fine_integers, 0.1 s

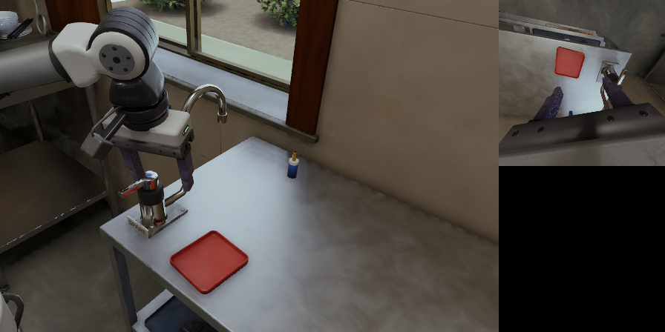R 554 116 226, 18 8 -98, -49 87 -2, 75. Base. Camera 306 -305 584, 60 56 -57, 71 -70 5
55444,11587,22581,-7532,28451,425,7500,0,0,0

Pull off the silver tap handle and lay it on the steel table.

57013,16784,22571,-7115,27978,687,7500,-5,26,2
